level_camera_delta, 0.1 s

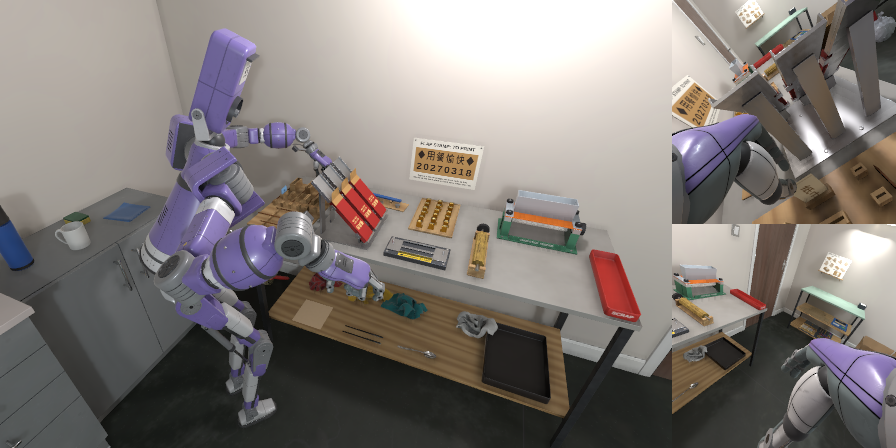R 32 560 597, 5 97 25, 99 -1 -16, 88, tips 15 -5 124, 24 98 126, 6 98 125, -10 40 66. L -70 733 1544, -1 100 0, -92 -1 39, 5, tips 15 -32 124, 15 -61 126, 7 -43 74, -10 -40 66. Base. Camera 881, -1 54 84, 100 1 0

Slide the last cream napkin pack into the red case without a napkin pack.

R500500500500500500501t500500500i500501500m500500500r500500500 L500514500501500501501t500500500i500501500m500500500r500500500 B500500500
